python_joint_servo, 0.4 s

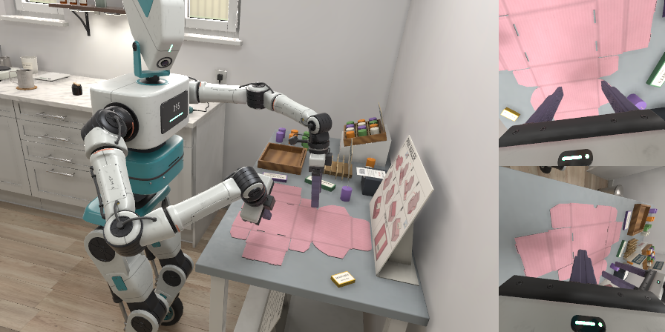R joints 46 44 -40 102 -91 77 -128, 490 -108 949, 12 66 -74, 13 73 67, 0. L joints 94 7 -99 49 -85 82 -139, 626 75 946, 11 0 -99, 0 100 0, 96. Torso joints 373. Base. Camera 623 -1055 1554, -19 89 -42, 97 24 7
right.servo_j([0.805, 0.769, -0.702, 1.785, -1.593, 1.336, -2.240])
right.gripper.move(0.000)
left.servo_j([1.647, 0.117, -1.728, 0.848, -1.490, 1.428, -2.418])
left.gripper.move(0.096)
torso.move(0.373)
base.move(0.000, 0.000, 0.000)

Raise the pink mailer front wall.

right.servo_j([0.670, 0.782, -0.730, 1.741, -1.634, 1.220, -2.366])
left.servo_j([1.500, -0.057, -1.732, 0.492, -1.466, 1.428, -2.607])
